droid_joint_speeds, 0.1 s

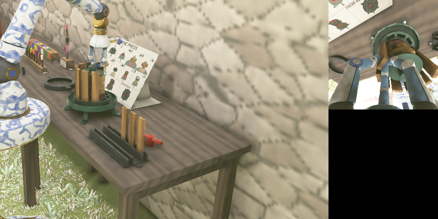R joints -9 22 4 94 -1 64 158, 514 100 214, -1 0 -100, -81 -58 0, 6, tips 0 -14 145, 5 8 142, -5 8 142. Torso joints 537. Base. Camera -359 -1486 764, 58 72 -39, 80 -60 8

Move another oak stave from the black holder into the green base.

[0.00, 0.01, 0.00, 0.01, 0.00, -0.02, 0.00, 1.00, 0.000, -0.154, 0.105, 0.129, 0.100, 0.136, -0.134, 0.100, 0.141, 0.000, 0.000, 0.000, 0.00]
